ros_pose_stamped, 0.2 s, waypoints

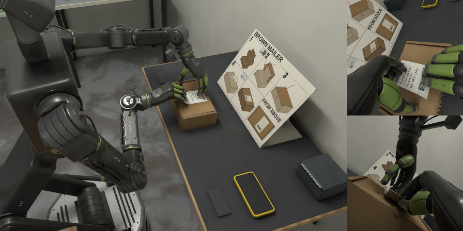R 489 18 97, 82 -10 -57, 57 -2 82, 0, tips 15 42 124, 21 53 125, 5 53 125, -12 49 121, -28 51 109. L 539 41 104, -18 2 -98, -60 79 13, 72, tips 15 -3 125, 21 -90 126, 4 -90 126, -13 -91 122, -28 -91 109. Base. Camera 98 -791 897, 28 64 -71, 92 -40 0
right_pose: {position: {x: 0.4887, y: 0.0184, z: 0.0966}, orientation: {x: 0.647, y: 0.604, z: 0.300, w: 0.355}}
right_gripper: {position: 0.0000}
right_thumb: {thumb_x: 0.0154, thumb_y: 0.0424, thumb_z: 0.1243}
right_index: {index_x: 0.0214, index_y: 0.0535, index_z: 0.1246}
right_middle: {middle_x: 0.0046, middle_y: 0.0526, middle_z: 0.1250}
right_ring: {ring_x: -0.0123, ring_y: 0.0488, ring_z: 0.1211}
right_little: {little_x: -0.0280, little_y: 0.0510, little_z: 0.1095}
left_pose: {position: {x: 0.5393, y: 0.0405, z: 0.1043}, orientation: {x: 0.320, y: -0.943, z: -0.038, w: 0.083}}
left_gripper: {position: 0.0719}
left_thumb: {thumb_x: 0.0150, thumb_y: -0.0031, thumb_z: 0.1248}
left_index: {index_x: 0.0213, index_y: -0.0900, index_z: 0.1256}
left_middle: {middle_x: 0.0037, middle_y: -0.0900, middle_z: 0.1256}
left_ring: {ring_x: -0.0126, ring_y: -0.0912, ring_z: 0.1216}
left_little: {little_x: -0.0277, little_y: -0.0910, little_z: 0.1086}
base: {forward: 0.0000, left: 0.0000, turn_left: 0.000}

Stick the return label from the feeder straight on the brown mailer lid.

right_pose: {position: {x: 0.4883, y: 0.0188, z: 0.0953}, orientation: {x: 0.647, y: 0.605, z: 0.300, w: 0.355}}
right_thumb: {thumb_x: 0.0165, thumb_y: 0.0551, thumb_z: 0.1198}
right_index: {index_x: 0.0206, index_y: 0.0452, index_z: 0.1212}
right_middle: {middle_x: 0.0048, middle_y: 0.0470, middle_z: 0.1219}
right_ring: {ring_x: -0.0123, ring_y: 0.0494, ring_z: 0.1210}
right_little: {little_x: -0.0279, little_y: 0.0519, little_z: 0.1095}
left_pose: {position: {x: 0.5349, y: 0.0403, z: 0.0923}, orientation: {x: 0.332, y: -0.939, z: -0.039, w: 0.082}}
left_gripper: {position: 0.0717}
left_thumb: {thumb_x: 0.0151, thumb_y: -0.0030, thumb_z: 0.1248}
left_index: {index_x: 0.0213, index_y: -0.0901, index_z: 0.1256}
left_middle: {middle_x: 0.0036, middle_y: -0.0899, middle_z: 0.1255}
left_ring: {ring_x: -0.0125, ring_y: -0.0906, ring_z: 0.1216}
left_little: {little_x: -0.0278, little_y: -0.0918, little_z: 0.1085}
base: {forward: 0.0001, left: -0.0003, turn_left: 0.000}
